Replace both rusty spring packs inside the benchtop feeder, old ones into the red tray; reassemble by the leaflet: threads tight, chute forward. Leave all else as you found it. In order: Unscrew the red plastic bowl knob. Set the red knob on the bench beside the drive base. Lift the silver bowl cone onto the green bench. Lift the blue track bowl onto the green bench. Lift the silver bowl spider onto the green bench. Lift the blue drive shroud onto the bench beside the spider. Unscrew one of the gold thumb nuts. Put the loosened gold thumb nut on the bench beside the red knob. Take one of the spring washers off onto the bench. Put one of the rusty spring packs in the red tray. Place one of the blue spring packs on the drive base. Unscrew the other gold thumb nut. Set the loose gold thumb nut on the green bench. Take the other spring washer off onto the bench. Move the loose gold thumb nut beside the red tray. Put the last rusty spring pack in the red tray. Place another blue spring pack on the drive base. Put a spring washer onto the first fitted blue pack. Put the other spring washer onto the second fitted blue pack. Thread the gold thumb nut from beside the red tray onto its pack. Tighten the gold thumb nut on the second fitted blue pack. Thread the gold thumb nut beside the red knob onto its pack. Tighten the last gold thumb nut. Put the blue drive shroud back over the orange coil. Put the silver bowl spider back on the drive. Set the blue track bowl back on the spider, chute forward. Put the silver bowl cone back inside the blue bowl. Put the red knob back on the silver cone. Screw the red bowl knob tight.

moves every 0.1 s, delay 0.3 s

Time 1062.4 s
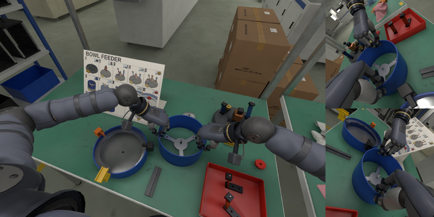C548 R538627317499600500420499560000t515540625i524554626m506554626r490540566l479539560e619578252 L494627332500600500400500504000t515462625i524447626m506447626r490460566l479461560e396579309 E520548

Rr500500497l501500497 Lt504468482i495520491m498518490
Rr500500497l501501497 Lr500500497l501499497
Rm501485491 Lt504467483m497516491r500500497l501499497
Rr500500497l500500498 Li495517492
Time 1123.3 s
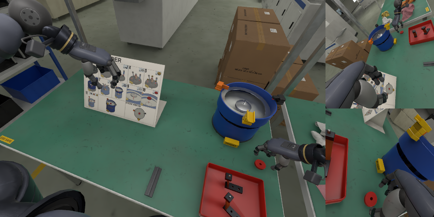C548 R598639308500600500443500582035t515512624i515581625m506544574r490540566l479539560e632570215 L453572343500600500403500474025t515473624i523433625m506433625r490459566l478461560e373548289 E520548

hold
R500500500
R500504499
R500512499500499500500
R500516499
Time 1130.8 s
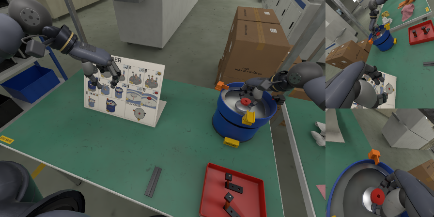C548 R585606358500600500476500597021t514522624i515570625m506545562r490543556l478542551e619563260 L453572343500600500403500474025t515473624i523433625m506433625r490459566l478461560e373548289 E520548

hold
hold
hold
hold
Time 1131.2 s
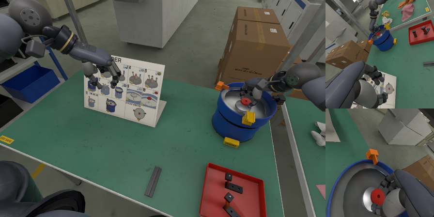C548 R585606358500600500477500597021t514521624i515570625m506545562r490543556l478542551e619563260 L453572343500600500403500474025t515473624i523433625m506433625r490459566l478461560e373548289 E520548

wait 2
R499499500t501509498i501492498
R499498500t500501500i500499500
Rt500499500i500502500
R499497500t501504500i500498500m500499512r500497510l501497509
R499490500t502512498i501491498m500499510r500497509l501497507
R500484500499499500500t503518497i502485497m500500505r500499504l501499503
R501483500495495499500t502520496i502483496m500500497r500500497l501500498
R502489499492492497500t501511497i501491497m500500498r500500498
R502491499490489496500t500498500i500503501l501500500
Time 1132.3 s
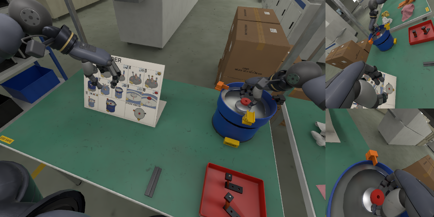C548 R585603358500600500477500597018t514523624i516568625m507544572r490540564l479539558e619561260 L453572343500600500403500474025t515473624i523433625m506433625r490459566l478461560e373548289 E520548

R502493498488487496500t499490503i498510503m500500502r500500502l500500502
R502492498487487495500t499477504i498522504m500500502r500501504l500500504
R502493497488487494500t499488502i498511502m500500502
R502494498489487493500t499486501i499513501m500500502r500500502
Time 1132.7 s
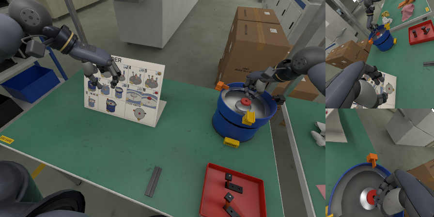C548 R586598357505599488465513593000t516536621i517558622m507544569r490540561l479539556e615556267 L453572343500600500403500474025t515473624i523433625m506433625r490459566l478461560e373548289 E520548

R502496498489487493500t500484500i500515500m500500503r500499501l500500501
R501498498490489494500t500477500i500523500r500499501
R501501498493492495500t500474499i500525499
R501501499496495497500t500481498i500519498
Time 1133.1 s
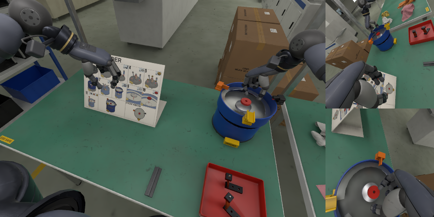C548 R587595356517595473450532580027t515518625i515576626m507544572r490541565l479539559e607551275 L453572343500600500403500474025t515473624i523433625m506433625r490459566l478461560e373548289 E520548

hold
hold
R500500499
Rt500499500
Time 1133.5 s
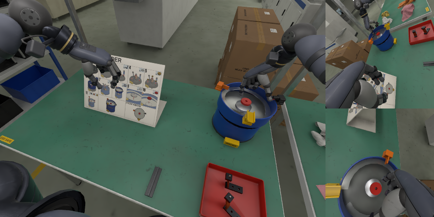C548 R588595355526591466444542571069t515490624i515605624m507544574r490540566l479539560e603550279 L453572343500600500403500474025t515473624i523433625m506433625r490459566l478461560e373548289 E520548

hold
hold
hold
R501501500
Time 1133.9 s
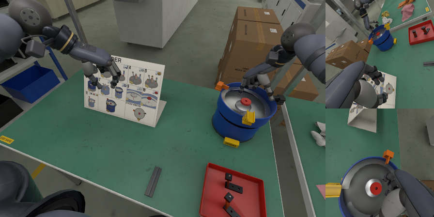C548 R588595355526591467444542571071t515487623i515604624m507544574r490540566l479539560e603550278 L453572343500600500403500474025t515473624i523433625m506433625r490459566l478461560e373548289 E520548

hold
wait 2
R500506500
R501511500
R501513500
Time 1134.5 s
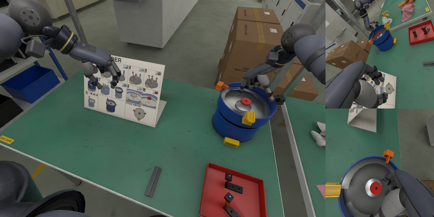C548 R588595355526591466444542571071t515488623i515604624m507544574r490540566l479539560e603550278 L453572343500600500403500474025t515473624i523433625m506433625r490459566l478461560e373548289 E520548

R501512500
hold
R500502499
hold
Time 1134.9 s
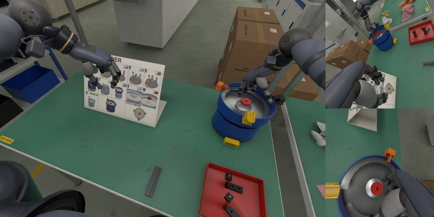C548 R588600355526591466444542571071t515488623i515604624m507544574r490540566l479539560e603553278 L453572343500600500403500474025t515473624i523433625m506433625r490459566l478461560e373548289 E520548

hold
R511498500501501499500
R522496498e507494496
R523497493
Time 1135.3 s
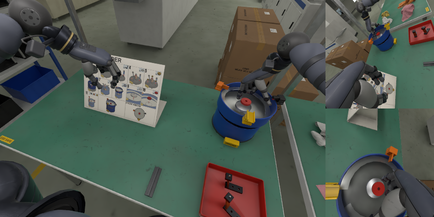C548 R588601355526591466444542571071t515488623i515604624m507544574r490540566l479539560e604553278 L453572343500600500403500474025t515473624i523433625m506433625r490459566l478461560e373548289 E520548

R517499487
R511500483
R506501481i502498501
R499501481
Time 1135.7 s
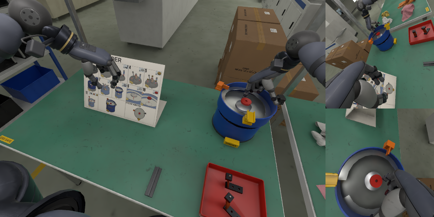C548 R596599353526591467445542572073t515488623i514607623m507544574r490540566l479539560e608552274 L453572343500600500403500474025t515473624i523433625m506433625r490459566l478461560e373548289 E520548

R491500482i505498501
R483500486i507500501
R478500493499498501500i507504500
R479500501i504507498
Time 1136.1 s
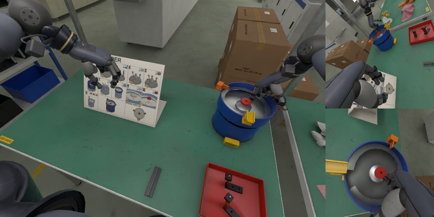C548 R598600346526591467446542573071t515488623i510603624m507544574r490540566l479539560e614553268 L453572343500600500403500474025t515473624i523433625m506433625r490459566l478461560e373548289 E520548

R481500508i503510497
R486500514i501513496
R492500518i501513496
R500500519i499510496
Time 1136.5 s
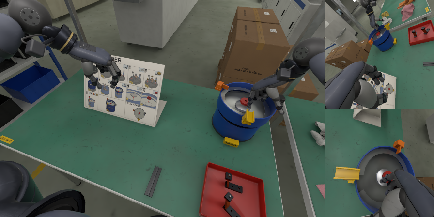C548 R591600344527591467445542572068t515488623i519597626m507544574r490540566l479539560e613553269 L453571343500600500403500474025t515473624i523433625m506433625r490459566l478461560e373548290 E520548

R507500517i498505498
R512500511i495499500
R516500506i495496501
R517500499i497495502
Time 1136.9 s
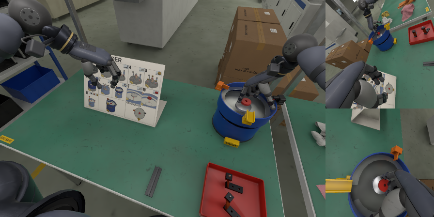C548 R589600350526591467444542572074t515488623i520610623m507544574r490540566l479539560e608553275 L453572343500600500403500474025t515473624i523433625m506433625r490459566l478461560e374548289 E520548

R516500493i498494502e509498492
R512500487i500493503e514499486
R507501482i501492503e516501484
R499501480e515501485
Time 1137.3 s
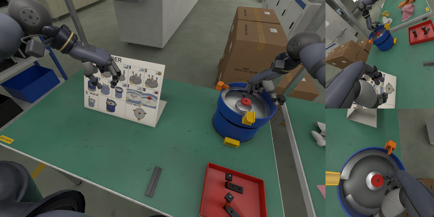C548 R595600352526591467444542572075t515488623i515611621m507544574r490540566l479539560e608552274 L453572343500600500403500474025t515473624i523433625m506433625r490459566l478461560e373547289 E520548

R491500481i504495502
R484500487i505499501
R480500493i505503500
R479500501i504506499
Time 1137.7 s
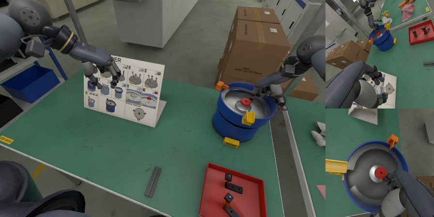C548 R598600346526591467445542573070t515488623i512601625m507544574r490540566l479539560e614552268 L453572343500600500403500474025t515473624i523433625m506433625r490459566l478461560e373548289 E520548

R481500508i503509498
R486500514i501513496
R492500518i500514495
R500500519i497512495
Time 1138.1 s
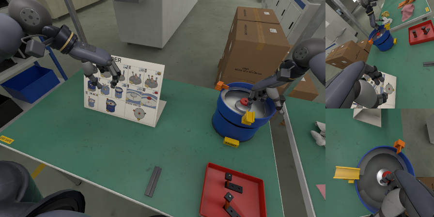C548 R591600344527591467445542572066t515488623i518595627m507544574r490540566l479539560e613553269 L453572343500600500403500474025t515473624i523433625m506433625r490459566l478461560e373548289 E520548

R508501518i496510495
R514501513i495508496
R517500506i497504498
R518499499i496502499
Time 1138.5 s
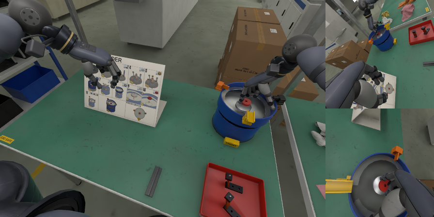C548 R589600350526591467444542571072t515488623i520607624m507544574r490540566l479539560e608553275 L453572343500600500403500474025t515473624i523433625m506433625r490459566l478461560e374548289 E520548

R516499493i497500500
R511500487i498498501
R506501483i500495502
R499501481i502493503
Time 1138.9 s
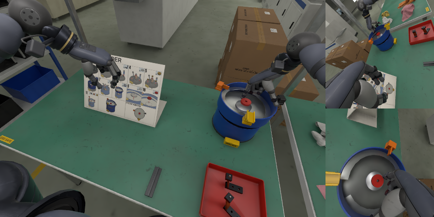C548 R596600352526591467444542572075t515488623i515612621m507544574r490540566l479539560e608552274 L453572343500600500403500474025t515473624i523433625m506433625r490459566l478461560e373548289 E520548

R492501481i504491504
R483501485i506493504
R476500491i506498502e501500499
R476499501i506503500e495497506
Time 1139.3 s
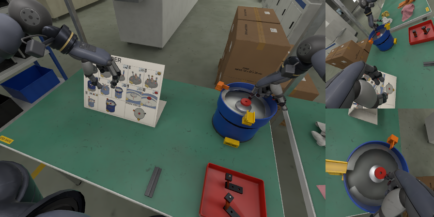C548 R598600346526591468446542573073t515488623i510609621m507544574r490540566l479539560e614553267 L453572343500600500403500474025t515473624i523433625m506433625r490459566l478461560e373547289 E520548

R479500509i504507498 L498501501
R483501515i503511497
R489501519i500514495 L501500501
R496500524i500510496
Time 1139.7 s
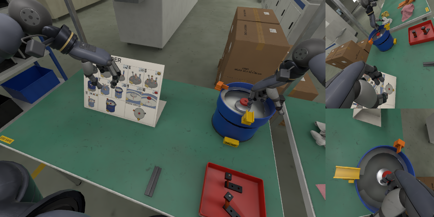C548 R591600344527591467445543572066t515488623i517595627m507544574r490540566l479539560e613553270 L453572343500600500403500474025t515473624i523433625m506433625r490459566l478461560e373548289 E520548

R501500525
R501501516i497500500
Ri496498501
hold
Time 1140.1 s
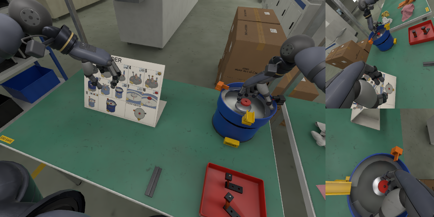C548 R588601352526591467445542572073t515488623i519608622m507544574r490540566l479539560e605553277 L453572343500600500403500474025t515473624i523433625m506433625r490459566l478461560e373548289 E520548

Ri499498501
hold
hold
hold
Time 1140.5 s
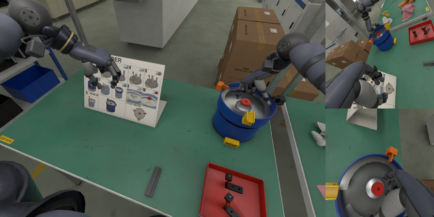C548 R588601355526591467445542572072t515488623i515607623m507544574r490540566l479539560e604553278 L453572343500600500403500474025t515473624i523433625m506433625r490459566l478461560e373548289 E520548

hold
hold
hold
hold
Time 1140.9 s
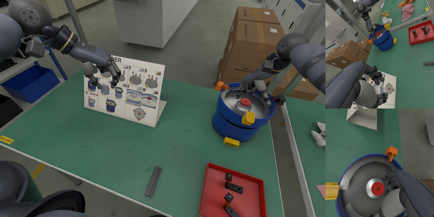C548 R588601355526591467445542572072t515488623i515606624m507544574r490540566l479539560e604553278 L453572343500600500403500474025t515473624i523433625m506433625r490459566l478461560e373548289 E520548

hold
hold
hold
L500500500
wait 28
R512499499
R522499497
R523499492
R518500487
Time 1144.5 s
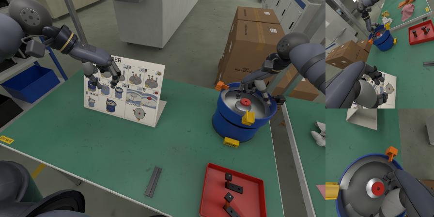C548 R590601355526591467445542572072t515488623i515606624m507544574r490540566l479539560e604553277 L453572343500600500403500474025t515473624i523433625m506433625r490459566l478461560e373548289 E520548

R512500484
R506500482i501494503
R499501480i502493503
R491501481i505492504e512501487
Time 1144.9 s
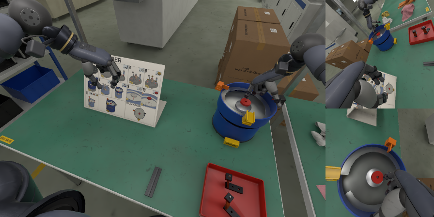C548 R597600350526591468445542572075t515488623i513611621m507544574r490540566l479539560e610553272 L453572343500600500403500474025t515473624i523433625m506433625r490459566l478461560e373548289 E520548

R483500485i507496502e507498493
R479499492499498501500i506502500
R479500501i504506499
R482501508i502508498
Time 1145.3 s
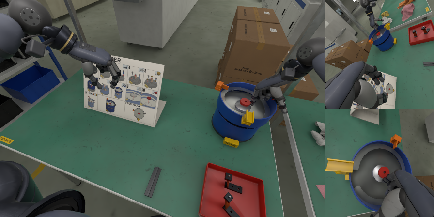C548 R595600344526591467445542573068t515488623i514598626m507544574r490540566l479539560e614553267 L453571343500600500403500474025t515473624i523433625m506433625r490459566l478461560e373548289 E520548

R488500514i501511497
R494500517i500509497
R500500518i497509496
R507500517i496506497
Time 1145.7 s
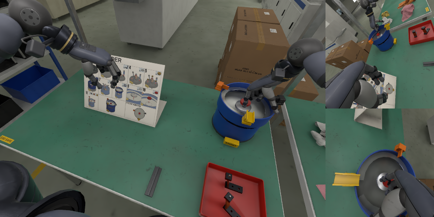C548 R589601346526591467444542571070t515488623i520601626m507544574r490540566l479539560e612553271 L453572343500600500403500474025t515473624i523433625m506433625r490459566l478461560e373548289 E520548

R513500512i496503498
R517500506i497502499
R519500499i496501499
R518500493i496498500
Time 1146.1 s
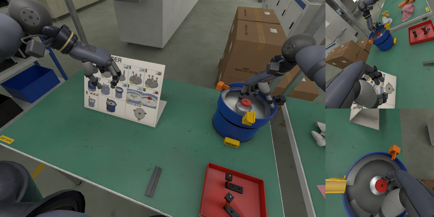C548 R591600352526591467444542571073t515488623i518609623m507544574r490540566l479539560e607553275 L453572343500600500403500474025t515473624i523433625m506433625r490459566l478461560e374548289 E520548

R516501486i497495502
R511501481i500493503
R504501476i502491504
R498501474i504491504
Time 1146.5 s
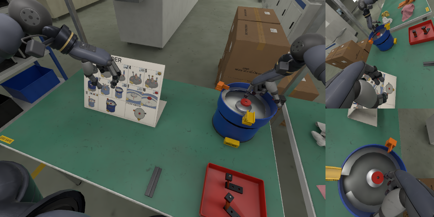C548 R598600350526591467444542572076t515488623i512613620m507544574r490540566l479539560e610553272 L453572343500600500403500474025t515473624i523433625m506433625r490459566l478461560e373548289 E520548

R495500481i505495502
Ri502500500
Ri501502499
R500501501
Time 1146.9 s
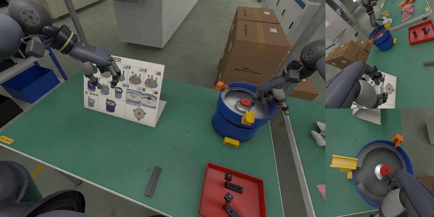C548 R598601342526591467444542572071t515488623i515603624m507544574r490540566l479539560e616554265 L453572343500600500403500474025t515473624i523433625m506433625r490459566l478461560e373548289 E520548

Ri500502500
hold
hold
hold
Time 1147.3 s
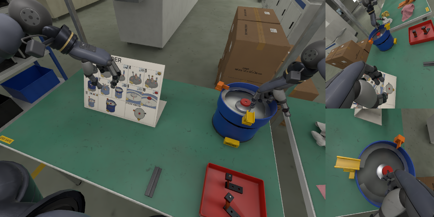C548 R598601341526591467444542572072t515488623i515605623m507544574r490540566l479539560e617554265 L453572343500600500403500474025t515473624i523433625m506433625r490459566l478461560e373548289 E520548

R498500500
R496500500
R495500500e500496500
R495500500
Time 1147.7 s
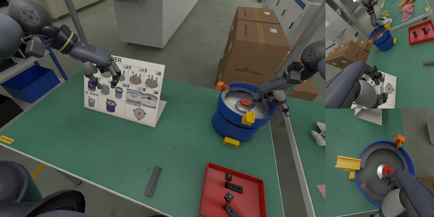C548 R598601341526591467444542571072t515488623i515606624m507544574r490540566l479539560e617554265 L453572343500600500403500474025t515473624i523433625m506433625r490459566l478461560e373548289 E520548

R495499500
R494500500
R494500500
R494500501
